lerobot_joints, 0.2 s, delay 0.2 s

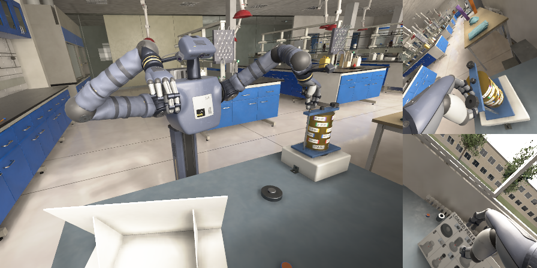R joints 129 79 -79 128 -99 97 -125, 420 -344 427, 26 -6 -96, 94 -20 26, 46, tips 15 16 125, 24 78 126, 6 78 125, -10 40 66, -22 39 60. L joints 133 33 -124 92 98 -111 132, 527 289 335, 0 3 -100, 0 -100 -3, 25, tips 15 -27 124, 24 -67 125, 6 -67 125, -10 -43 55, -22 -42 51. Torso joints 622. Base. Camera 935 -609 574, -75 54 -38, 60 80 -5
{"right_j1.pos": 128.6, "right_j2.pos": 79.4, "right_j3.pos": -79.0, "right_j4.pos": 128.0, "right_j5.pos": -99.3, "right_j6.pos": 97.1, "right_j7.pos": -124.7, "right_grip.pos": 48, "right_thumb_x.pos": 15.4, "right_thumb_y.pos": 16.2, "right_thumb_z.pos": 124.5, "right_index_x.pos": 23.9, "right_index_y.pos": 77.7, "right_index_z.pos": 125.6, "right_middle_x.pos": 6.1, "right_middle_y.pos": 77.6, "right_middle_z.pos": 125.2, "right_ring_x.pos": -9.7, "right_ring_y.pos": 39.9, "right_ring_z.pos": 65.9, "right_little_x.pos": -21.5, "right_little_y.pos": 38.7, "right_little_z.pos": 59.7, "left_j1.pos": 133.4, "left_j2.pos": 32.6, "left_j3.pos": -124.0, "left_j4.pos": 91.6, "left_j5.pos": 97.8, "left_j6.pos": -111.1, "left_j7.pos": 132.4, "left_grip.pos": 26, "left_thumb_x.pos": 14.6, "left_thumb_y.pos": -26.7, "left_thumb_z.pos": 124.3, "left_index_x.pos": 24.0, "left_index_y.pos": -66.6, "left_index_z.pos": 125.3, "left_middle_x.pos": 6.1, "left_middle_y.pos": -66.7, "left_middle_z.pos": 124.8, "left_ring_x.pos": -9.8, "left_ring_y.pos": -43.3, "left_ring_z.pos": 55.4, "left_little_x.pos": -22.0, "left_little_y.pos": -42.1, "left_little_z.pos": 50.6, "t1.pos": 621.7, "forward.pos": 0.0, "left.pos": 0.0, "turn_left.pos": 0.0}

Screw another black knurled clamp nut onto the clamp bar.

{"right_j1.pos": 128.5, "right_j2.pos": 79.4, "right_j3.pos": -79.0, "right_j4.pos": 127.9, "right_j5.pos": -99.4, "right_j6.pos": 97.0, "right_j7.pos": -124.8, "right_grip.pos": 48, "right_thumb_x.pos": 15.3, "right_thumb_y.pos": 15.9, "right_thumb_z.pos": 124.3, "right_index_x.pos": 23.9, "right_index_y.pos": 77.8, "right_index_z.pos": 125.6, "right_middle_x.pos": 6.0, "right_middle_y.pos": 77.7, "right_middle_z.pos": 125.1, "right_ring_x.pos": -9.8, "right_ring_y.pos": 39.8, "right_ring_z.pos": 65.8, "right_little_x.pos": -21.3, "right_little_y.pos": 38.6, "right_little_z.pos": 59.7, "left_j1.pos": 132.6, "left_j2.pos": 32.8, "left_j3.pos": -124.1, "left_j4.pos": 92.4, "left_j5.pos": 97.5, "left_j6.pos": -110.5, "left_j7.pos": 133.4, "left_grip.pos": 10, "left_thumb_x.pos": 19.0, "left_thumb_y.pos": -48.7, "left_thumb_z.pos": 117.2, "left_index_x.pos": 22.0, "left_index_y.pos": -53.7, "left_index_z.pos": 121.2, "left_middle_x.pos": 6.5, "left_middle_y.pos": -56.8, "left_middle_z.pos": 121.0, "left_ring_x.pos": -9.9, "left_ring_y.pos": -43.6, "left_ring_z.pos": 55.3, "left_little_x.pos": -21.7, "left_little_y.pos": -42.1, "left_little_z.pos": 50.5, "t1.pos": 621.7, "forward.pos": 0.0, "left.pos": 0.0, "turn_left.pos": 0.0}
